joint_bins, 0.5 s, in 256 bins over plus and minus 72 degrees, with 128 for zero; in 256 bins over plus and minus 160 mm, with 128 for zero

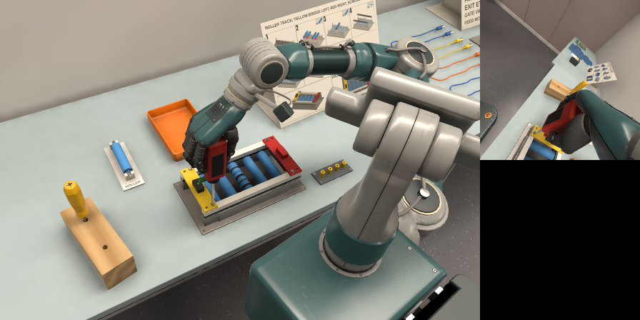R joints 99 53 -81 124 110 -64 -10, 388 -30 225, -1 0 -100, 14 99 0, 36, tips 16 22 124, 21 73 125, 4 73 125, -12 69 121, -27 69 109. Torso joints 682. Base. Camera -61 294 865, 50 -43 -75, -61 -79 6

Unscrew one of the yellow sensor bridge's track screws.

128 128 128 128 128 128 128 56 128 128 128 128 128 128 128 128 128 128 128 128 128 128 128 128 128 128 128
